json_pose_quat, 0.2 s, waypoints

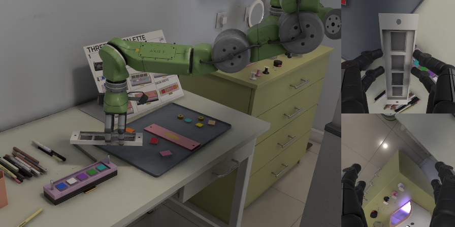R 436 -259 243, 0 0 -100, 60 80 0, 126, tips 18 -74 147, 18 74 147, -18 74 147, -18 -74 147. L 388 477 105, 0 0 -100, -81 59 0, 50, tips 18 32 146, 18 -34 146, -18 -33 146, -18 33 146. Base. Camera -503 1012 695, 69 -57 -44, -61 -79 6
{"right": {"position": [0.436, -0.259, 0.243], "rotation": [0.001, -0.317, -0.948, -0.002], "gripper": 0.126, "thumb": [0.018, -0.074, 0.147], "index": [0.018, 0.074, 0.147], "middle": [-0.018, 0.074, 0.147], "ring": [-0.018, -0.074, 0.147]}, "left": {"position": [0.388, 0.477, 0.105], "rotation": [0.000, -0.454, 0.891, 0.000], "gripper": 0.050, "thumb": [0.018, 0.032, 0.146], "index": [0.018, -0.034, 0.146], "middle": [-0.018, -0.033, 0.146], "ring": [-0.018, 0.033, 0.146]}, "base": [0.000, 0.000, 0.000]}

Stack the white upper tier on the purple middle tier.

{"left": {"position": [0.382, 0.496, 0.111], "rotation": [0.000, -0.526, 0.850, 0.000], "gripper": 0.035, "thumb": [0.018, 0.015, 0.142], "index": [0.018, -0.008, 0.139], "middle": [-0.018, -0.009, 0.139], "ring": [-0.018, 0.008, 0.139]}}
